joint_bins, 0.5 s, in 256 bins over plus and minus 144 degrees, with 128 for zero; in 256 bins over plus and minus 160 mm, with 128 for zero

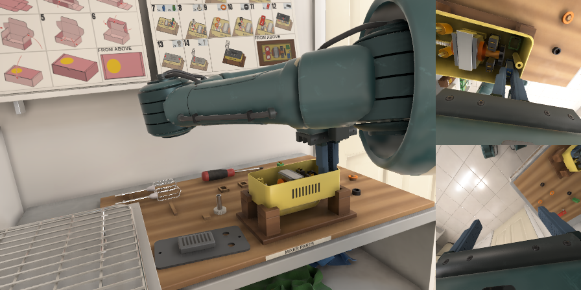R joints 133 15 -101 81 -49 98 -115, 415 -27 1236, 0 0 -100, 0 100 0, 110. L joints 77 68 -73 133 -90 94 94, 332 241 989, 1 -4 -100, 50 -87 4, 11. Torso joints 410. Base. Camera -270 352 1213, 95 18 -25, 16 -98 -9

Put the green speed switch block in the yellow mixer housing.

128 128 128 128 128 128 128 255 130 128 127 128 129 128 128 60 126 128 128 128
